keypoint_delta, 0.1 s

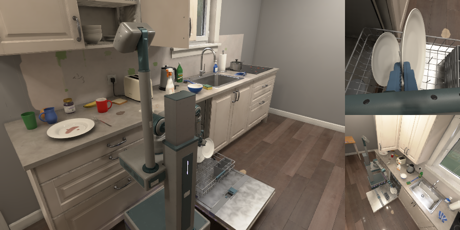R 278 1037 1630, 36 72 59, 86 -2 -51, 4. Base. Camera 1508, 0 40 91, 100 1 0

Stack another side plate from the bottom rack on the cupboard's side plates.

R507457480505499500497499504
